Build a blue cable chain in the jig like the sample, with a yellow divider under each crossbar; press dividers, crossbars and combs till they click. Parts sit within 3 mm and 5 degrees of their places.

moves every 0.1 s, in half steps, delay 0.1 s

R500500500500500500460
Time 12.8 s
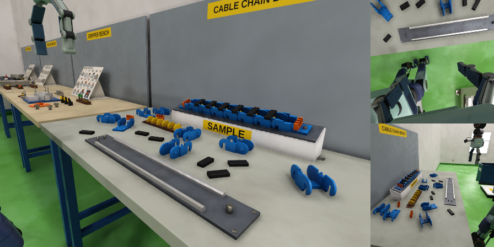C515 R422495382499600500580501439138e340392382

R501504509500498500460
R502512522500498500460
R503524548500496500460
R506538575500492500462
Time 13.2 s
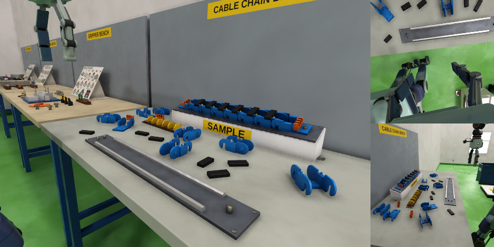C515 R422497387499600500581501441099e342392384

R508548595500488500500
R508552602500488500500
R508550602501488498500
R509550604503488499500
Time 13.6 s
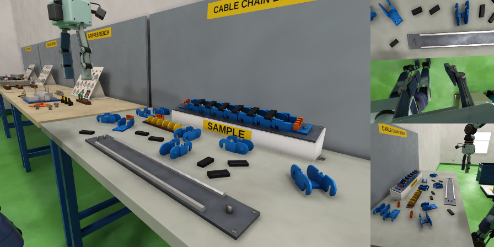C515 R424508408499600499586500448075e350393399

R509552606503488499500
R509552604503488499500
R509552604503488499500
R509552606503488499500
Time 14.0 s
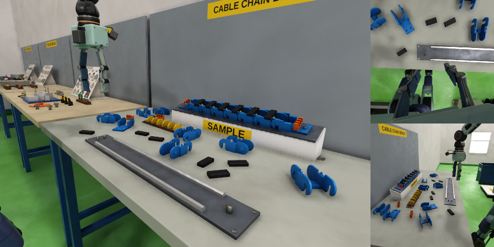C515 R425519428499600499589501455075e356396412

R509552606503488499500
R509550604503488499500
R509550604503488499500e521542572
R509552604503488499500
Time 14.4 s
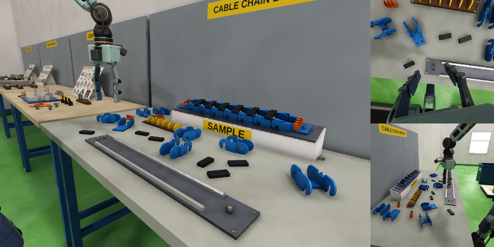C515 R428530451499600499593501463075e362403429

R508554608503488499500
R509552606503488499500
R507550599503488497500
R508552591503488497500
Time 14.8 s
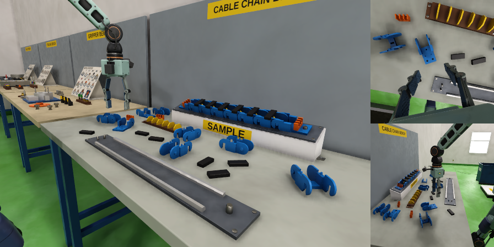C515 R430544476499600499596501473075e368418447

R507544567503492499500
R505534538503496499500
R502520516
hold
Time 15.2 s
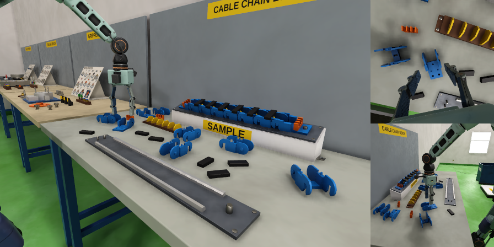C515 R430551486499600500597500477075e371424453

R502500501
R500500500500500500500
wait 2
R500502500
R503510499
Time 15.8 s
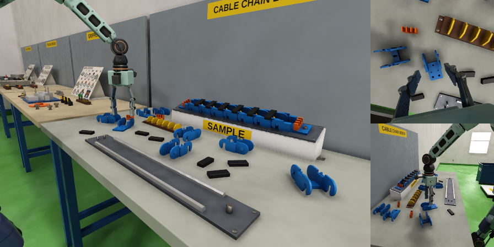C515 R431552486500600500597500477075e371425453

R503522497
R503536497
R503546499500500500490
R502540501
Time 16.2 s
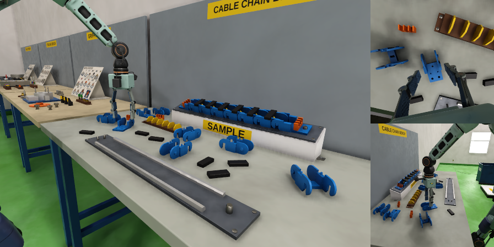C515 R431556485500600500597500477075e373427455

R500526500
R500512500500500500500
Re495506509
hold
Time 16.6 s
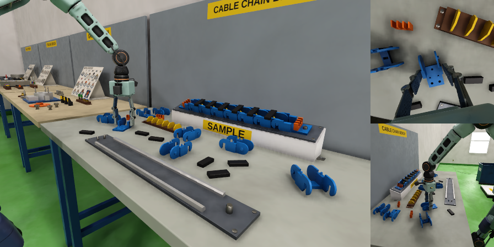C515 R431563485500600500597500477065e375431456

R497500501500500500460
R500500500500500500460
R500500500500500500460
R500500500500500500460
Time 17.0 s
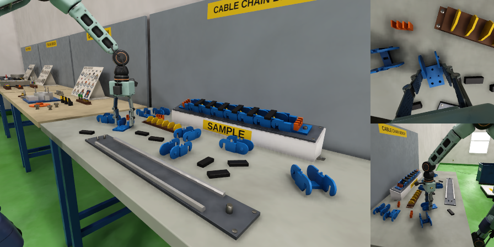C515 R431563485499600500597500477057e374431457

R500500500500500500490
R500500500500500500490
R500500500500500500490
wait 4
R500484500
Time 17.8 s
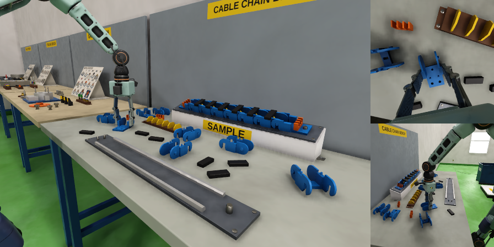C515 R431563485500600500597500477056e374431457

R501466498500502500500
R501440487500514500500
R499426474500528500500
R498446454500548500500
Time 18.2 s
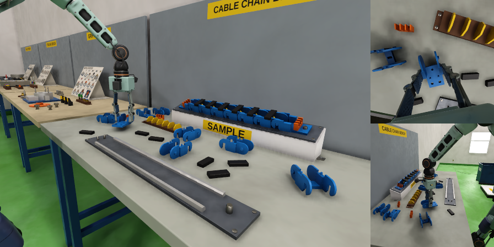C515 R431553483500600500595500469056e370424453

R498480437499566502500
R501498432499576502500
R501502432499576502500
R499506429497576501500e489496500
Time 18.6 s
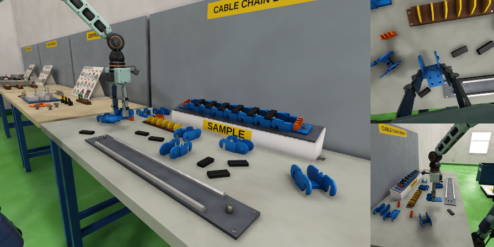C515 R431548472500600501574501433056e368420450

R501506430498576499500e490498503
R501506432498576499500e496498500
R499504431500574500500e498498499
R499504429500576500500
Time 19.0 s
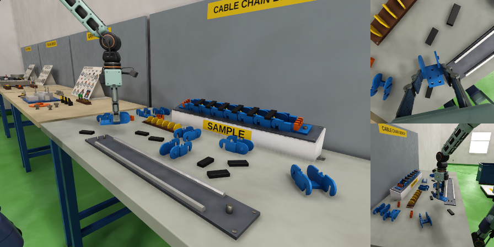C515 R431550455500600500516500401056e367419450

R501504432500574500500
R501506430499576502500
R501506430499576502500
R500510438500568500500
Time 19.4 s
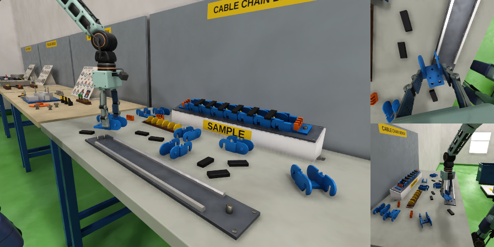C515 R431551442500600500467500406056e368419449

R499514448498556499500e512514507
R498518465498536499500e511516511
R499518485500516500500e512514509
R500512496500506500500e507508505
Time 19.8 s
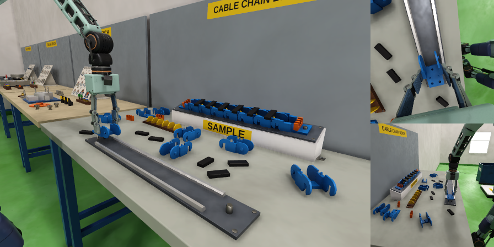C515 R430554430500600500430500428056e371422450

hold
hold
R500498500
hold
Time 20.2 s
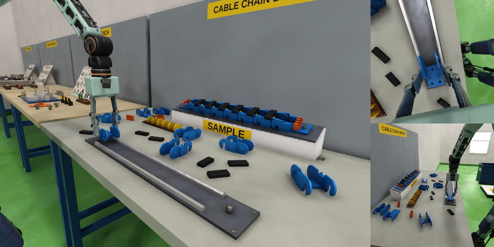C515 R430555430500600500429500429056e372422450

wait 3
R501502498502500501500
R500506496
R500512496
R499514497
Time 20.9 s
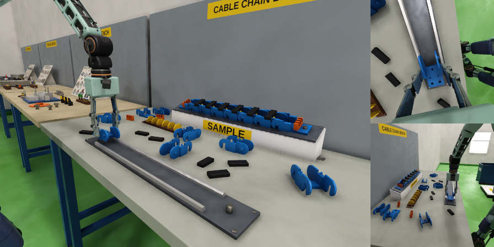C515 R431556429500600501429501429056e373422450

R500516500500502500500
R500518500
R502516501
R500510500
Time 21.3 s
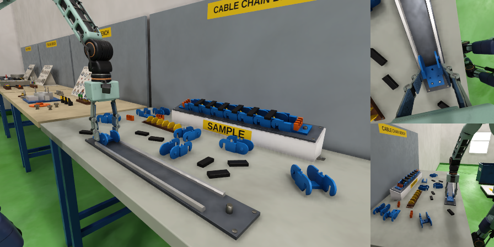C515 R430560429500600501429500430056e376425451

R500504500
hold
hold
R500504500502500501512
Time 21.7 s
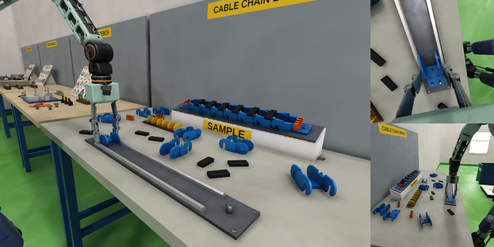C515 R430560429500600500429500430056e375425451

hold
hold
hold
hold
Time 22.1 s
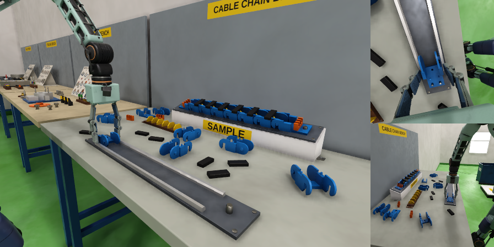C515 R431561429500600501429500430069e376425451

hold
R500484500
R499464504500498500507
R491448524500496500500
R482446553500492500500
